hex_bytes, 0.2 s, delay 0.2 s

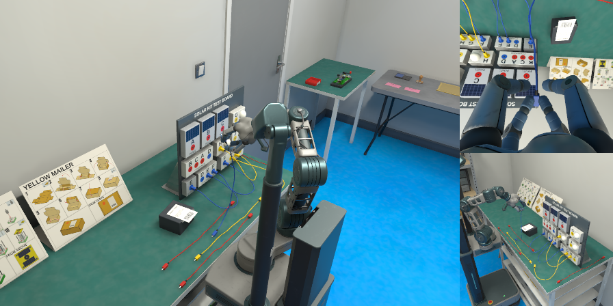R 27 796 1352, -65 67 37, -76 -53 -37, 28, tips 0 -29 157, 28 0 158, 0 19 159, -18 0 159. Base. Camera 1214, 2 53 85, 100 -4 0

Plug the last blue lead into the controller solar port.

7EF6369A585D8827DDEAD800800800800800800800800800800800800800800800
